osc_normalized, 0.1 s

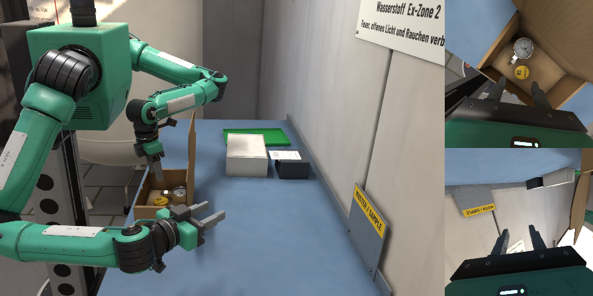R 453 -455 177, 70 71 -4, -71 70 1, 44. L 270 -154 118, 13 6 -99, 50 -87 1, 56. Base. Camera 466 -1161 647, 1 92 -40, 100 -1 2

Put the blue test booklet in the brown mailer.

[0.000, 0.000, 0.000, 0.000, 0.000, 0.000, 0.20, 0.016, 0.181, 0.016, 0.000, 0.000, 0.000, -0.02, 0.000, 0.000, 0.000]
